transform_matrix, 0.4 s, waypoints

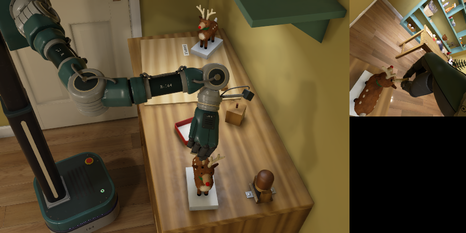R 334 -704 235, -20 9 -98, -47 -88 2, 0, tips 16 36 124, 17 54 126, 6 45 62, -10 43 55, -22 42 51. Base. Camera -16 -1207 1028, 32 61 -72, 88 -47 0
matrix: 0.861 -0.470 -0.196 0.334 -0.462 -0.883 0.085 -0.704 -0.213 0.018 -0.977 0.235; gripper: 0.000; thumb: 0.016 0.036 0.124; index: 0.017 0.054 0.126; middle: 0.006 0.045 0.062; ring: -0.010 0.043 0.055; little: -0.022 0.042 0.051
base: 0.000 0.000 0.000

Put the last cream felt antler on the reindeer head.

matrix: 0.853 -0.469 -0.228 0.334 -0.463 -0.883 0.083 -0.706 -0.240 0.035 -0.970 0.231; thumb: 0.017 0.044 0.121; index: 0.018 0.044 0.122; ring: -0.010 0.042 0.055; little: -0.021 0.041 0.051
base: 0.000 -0.001 0.000
